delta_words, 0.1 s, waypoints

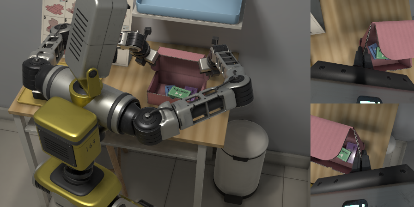R 200 1304 1477, -9 87 49, 98 -2 22, 2. L -26 1306 1541, 29 86 43, 83 1 -56, 2. Base. Camera 1457, -1 71 71, 100 1 0

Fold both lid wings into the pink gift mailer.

R left 17 down 4 near 11 tipaway 3 cw 11 close 2 L left 3 down 4 near 4 tipaway 2 ccw 5 tipright 1 close 2 B500500500
